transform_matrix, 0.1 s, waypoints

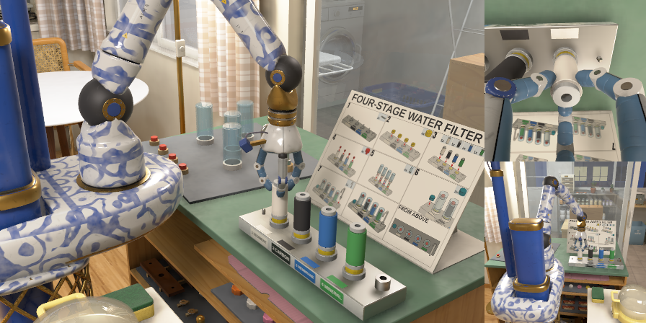R 352 -219 127, -2 1 -100, 53 85 0, 27, tips 0 -20 146, 18 11 145, -20 11 146. Base. Camera -338 -1121 659, 51 77 -38, 83 -55 -1
matrix: -0.850 0.526 -0.015 0.352 0.526 0.851 0.011 -0.219 0.019 0.002 -1.000 0.127; gripper: 0.027; thumb: 0.000 -0.020 0.146; index: 0.018 0.011 0.145; middle: -0.020 0.011 0.146
base: 0.000 0.000 0.000

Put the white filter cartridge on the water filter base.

matrix: -0.851 0.526 -0.015 0.351 0.526 0.851 0.011 -0.218 0.019 0.002 -1.000 0.128; gripper: 0.034; thumb: 0.000 -0.024 0.146; index: 0.022 0.013 0.146; middle: -0.024 0.013 0.146
